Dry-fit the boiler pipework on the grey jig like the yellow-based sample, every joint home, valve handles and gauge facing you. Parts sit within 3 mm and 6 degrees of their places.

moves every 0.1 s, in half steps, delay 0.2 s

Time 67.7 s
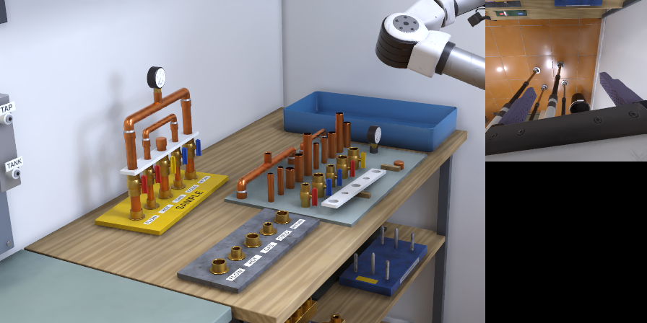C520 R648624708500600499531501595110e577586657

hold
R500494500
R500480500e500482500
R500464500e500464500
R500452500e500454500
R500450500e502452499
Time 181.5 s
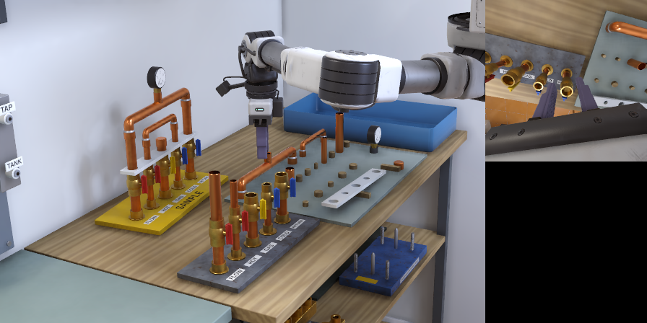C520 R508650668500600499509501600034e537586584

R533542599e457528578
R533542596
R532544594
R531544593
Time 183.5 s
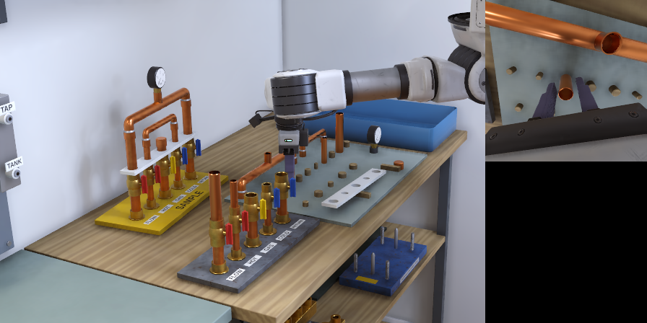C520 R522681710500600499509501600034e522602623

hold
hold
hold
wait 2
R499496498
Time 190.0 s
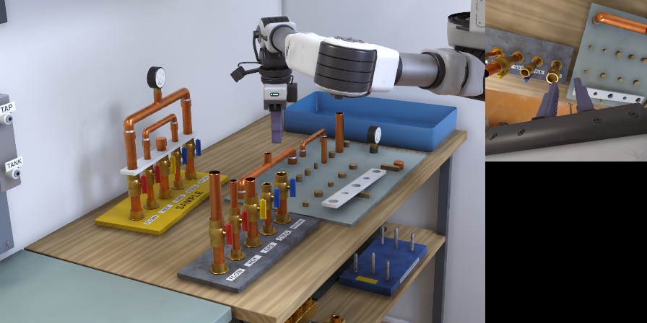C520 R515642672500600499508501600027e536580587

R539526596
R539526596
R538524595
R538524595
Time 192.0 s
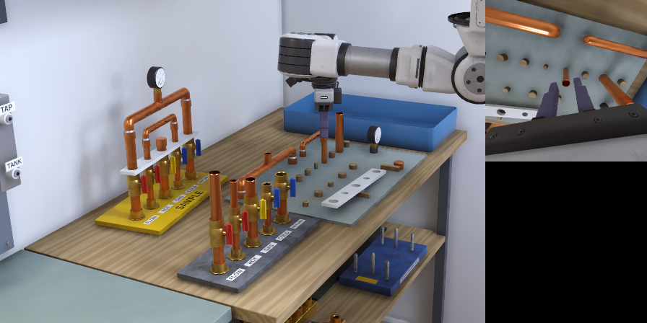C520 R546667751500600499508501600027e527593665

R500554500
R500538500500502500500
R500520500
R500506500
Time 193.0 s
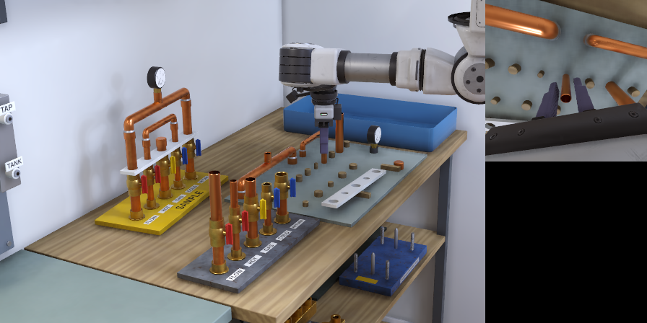C520 R546678751500600499509501600027e527599666

hold
R500496500
R500482500
R499462496
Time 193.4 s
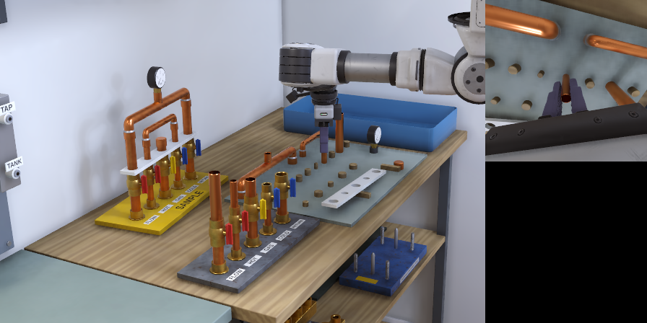C520 R546678751500600499509501600014e527599666

R494450484
R488446465e487478461
R478448439e481476436
R468454419
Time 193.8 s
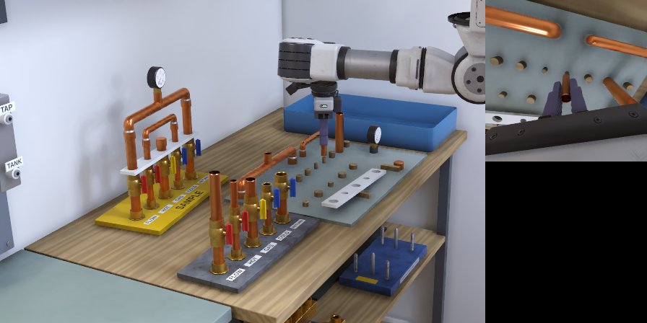C520 R545670749500600499509501600014e525594661

R465462408
R465468406
R467474404
R465474403
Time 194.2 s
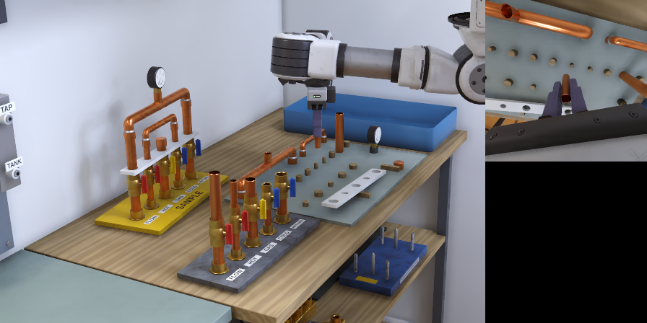C520 R539660731500600500509500600014e522588641

R464476404
R464476404
R464476404
R464476404
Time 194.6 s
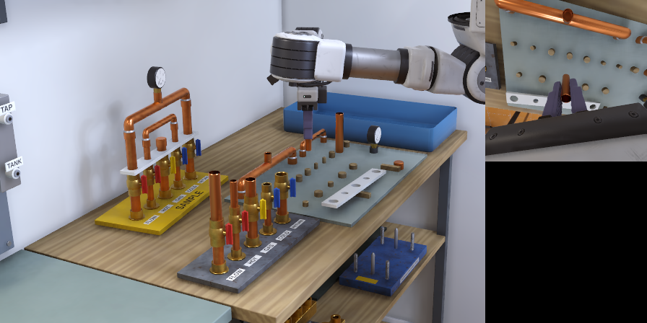C520 R530654708500600500509500600014e523584619

R464476404
R464476404
R464476404
R464476404
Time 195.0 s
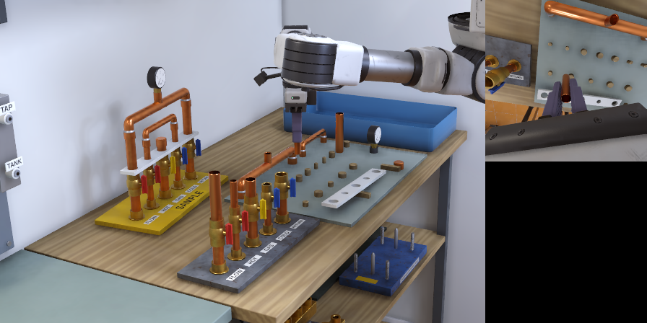C520 R524649690500600500509500600014e530581598

R464476404
R464476404
R464480404
R462484405
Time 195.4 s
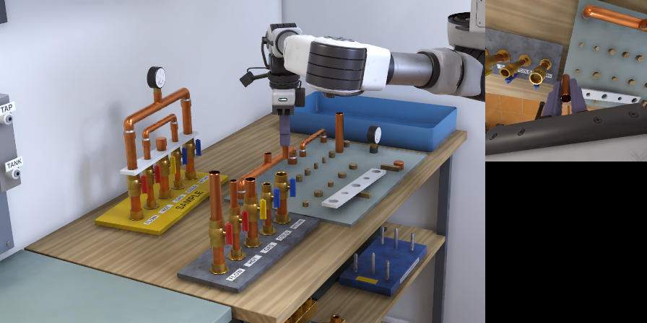C520 R515643666501600500509500600014e541580580

R465492411
R471502422
R481516448
R489524475
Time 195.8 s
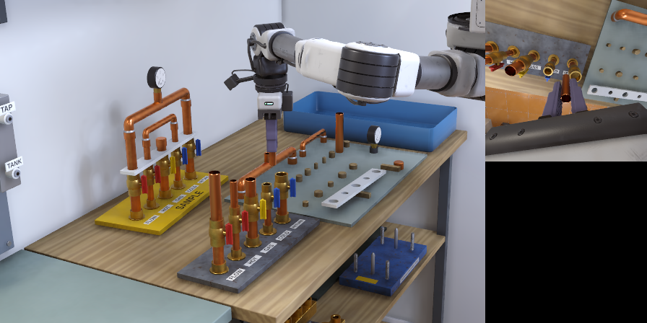C520 R509641649501600500509500600014e552580568

R496518493
R499506498
hold
hold
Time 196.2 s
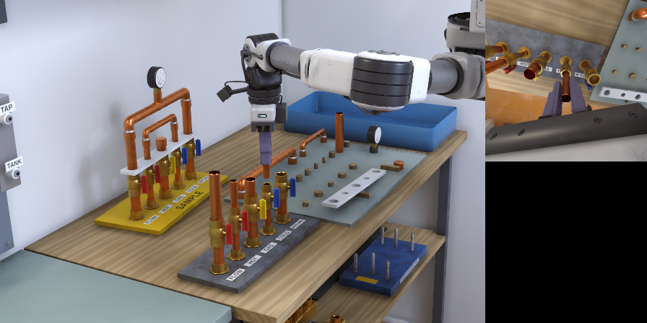C520 R507645644501600500509500600014e553582567

R500510503
R500518503
R500518500
R502516499
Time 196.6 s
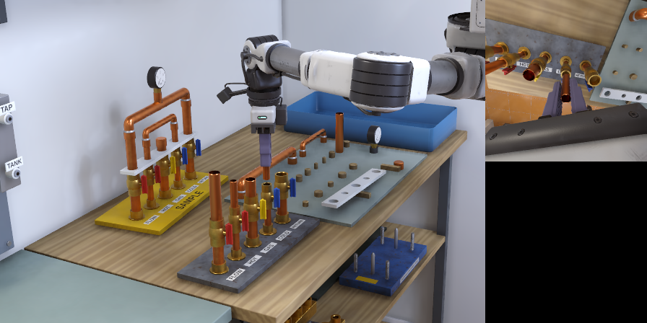C520 R507647644501600499509500600014e553583567

R500516500
R500516500
R500518500
R500520500
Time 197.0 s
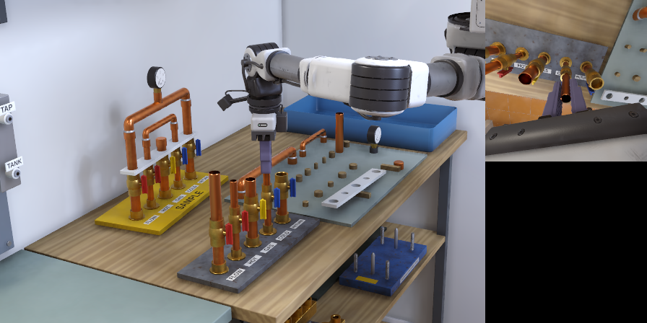C520 R507650644501600499509500600014e552585567

R500514500
hold
hold
R500506500500498500514
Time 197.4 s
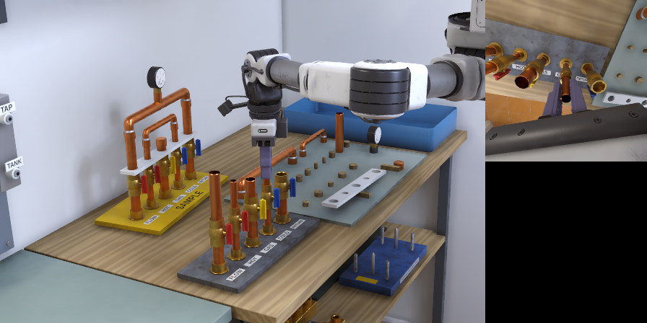C520 R507652644500600499509501600014e552586567

hold
hold
hold
hold
hold
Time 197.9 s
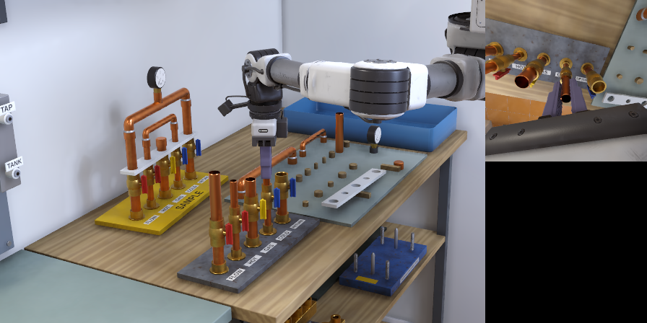C520 R507653644500600499509501600021e552586567

R500486500
R500464500
R503444503
R504428510
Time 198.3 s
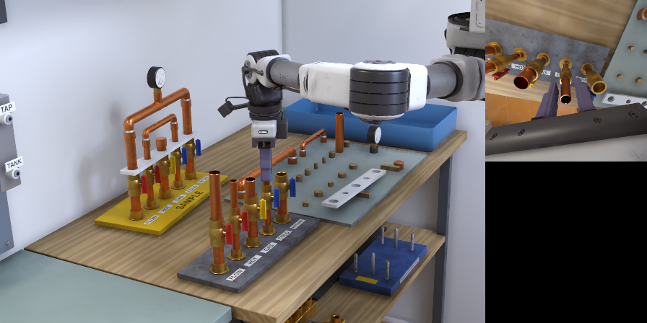C520 R507651644501600499509501600028e552585567

R510428526
R520438547
R530456567500502500506
R537474587
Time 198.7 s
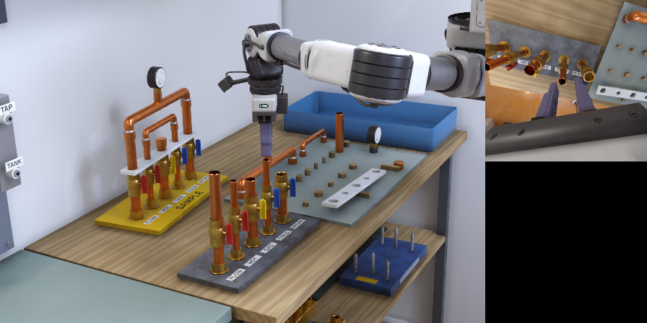C520 R509637648500600500508500600028e551577570

R540492598
R542506602
R542516602
R542520599
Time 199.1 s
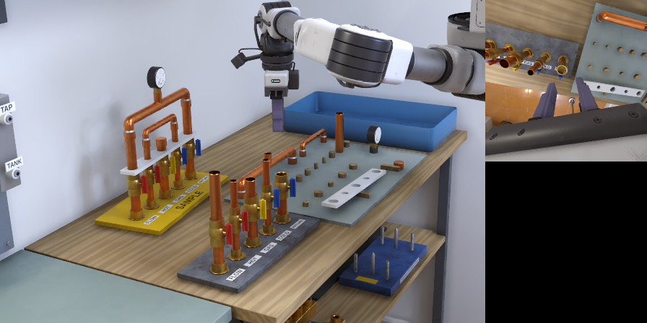C520 R517632669500600499509501600034e541573583

R542520599
R540520600
R540520600
R543520601502500499500
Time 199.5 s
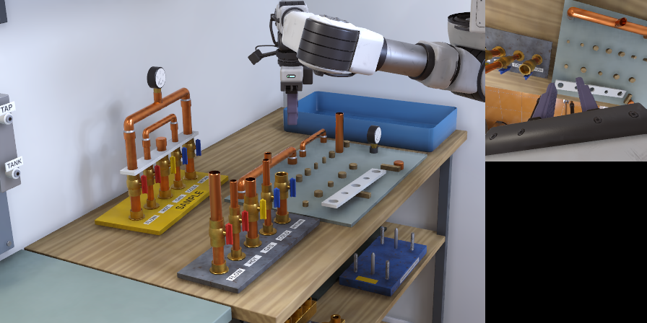C520 R526637691500600499509501600034e531573602

R542520599
R540520600
R540520600500500500500
R542520599
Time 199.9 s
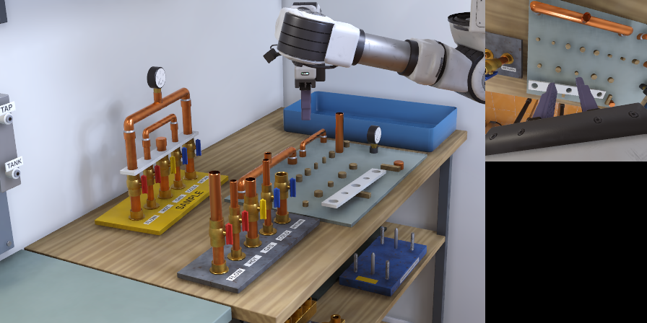C520 R533641710500600499509501600034e525574624

R542520599
R540520600
R542520602
R540520600
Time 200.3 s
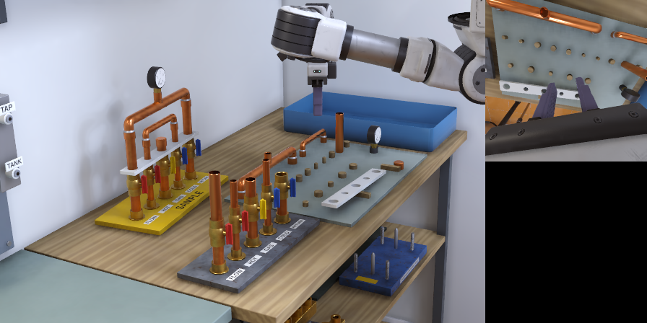C520 R542645732500600498509502600034e525577648

R540520600
R540522600
R539524596
R535524589
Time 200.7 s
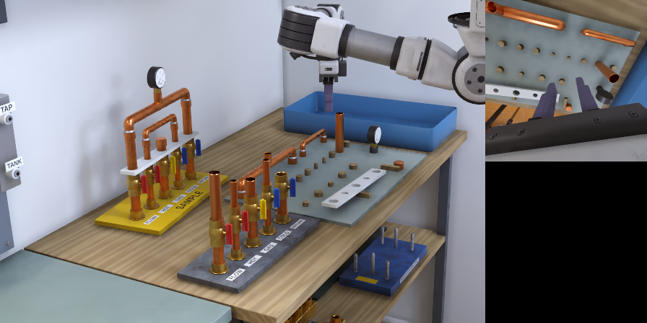C520 R552650756500600498509502600034e531581671

R528526568
R514526541
R505520517
hold
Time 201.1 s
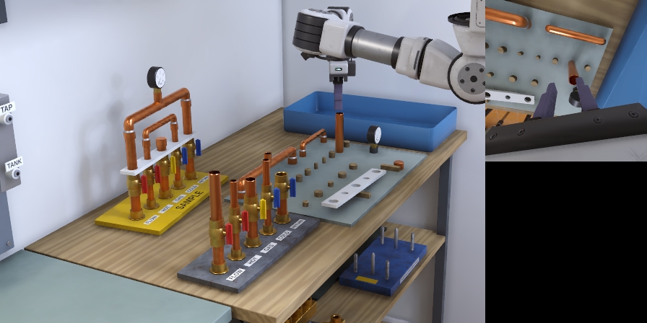C520 R558656771500600498509502600034e538586685

R500502500
hold
hold
R500532500
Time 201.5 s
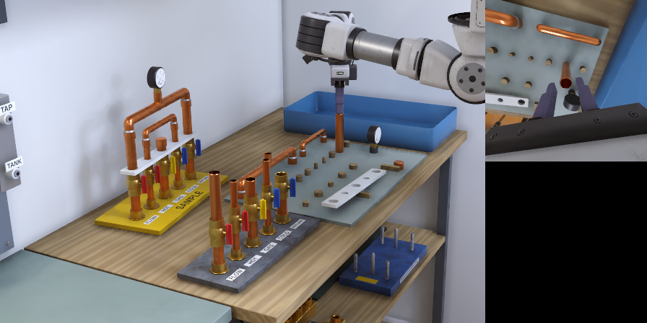C520 R558657772500600498509502600034e538587686

R500562500
R500566500
R500546500
R500524500
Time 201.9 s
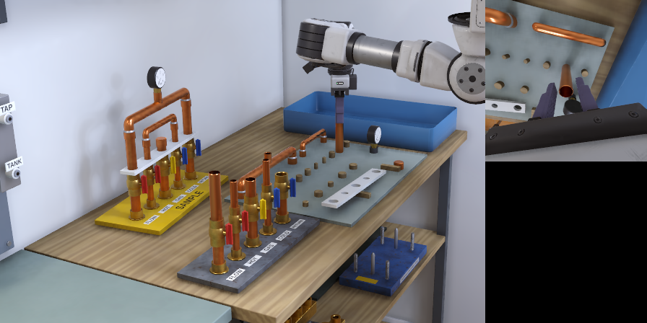C520 R558667772500600498509502600034e538592686

hold
hold
R500500500500500500466
hold
hold
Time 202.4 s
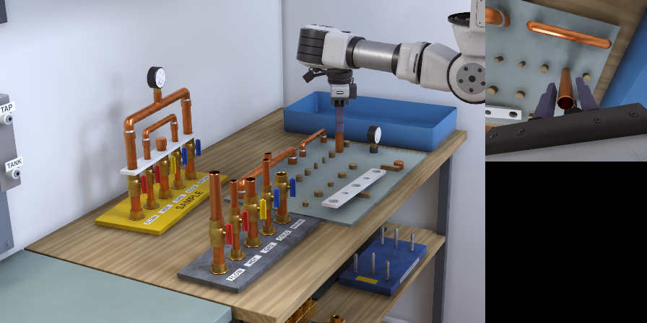C520 R558670772500600498509502600034e538594687

hold
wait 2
R500496500
R500480500
R499460496
